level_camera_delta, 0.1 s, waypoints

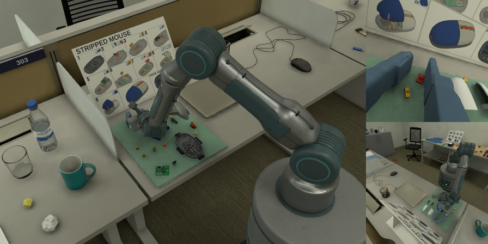R -212 952 1067, -36 46 81, 87 -14 47, 25. Base. Camera 981, -2 69 73, 100 3 0

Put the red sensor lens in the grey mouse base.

R500500501500500500482 B500501500
